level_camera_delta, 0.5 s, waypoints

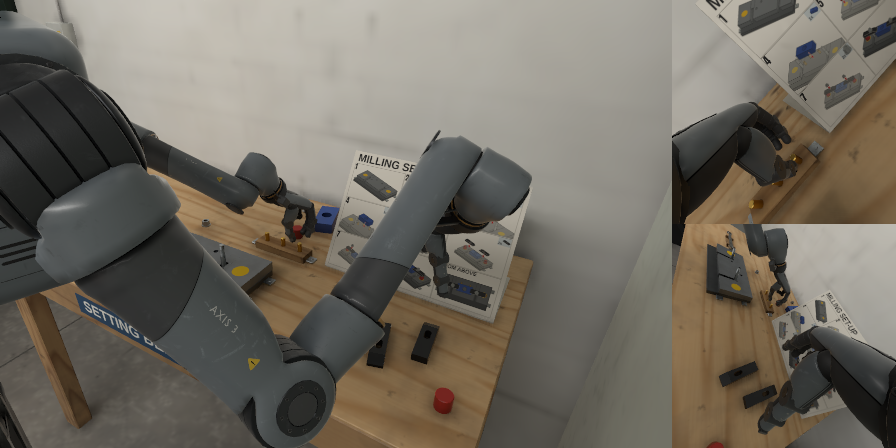R 156 416 598, 1 100 0, -32 0 95, 96, tips 17 -13 122, 29 106 123, 6 107 125, -18 107 121. L -82 564 954, 0 100 1, -71 1 -71, 26, tips 17 -26 123, 25 -69 125, 6 -69 124, -13 -41 66. Base. Camera 637, 1 49 87, 100 -2 0

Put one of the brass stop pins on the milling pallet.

R500500500r500500500 L498529501500500500499t500500500i500500500m500500500r500500500 B500500500
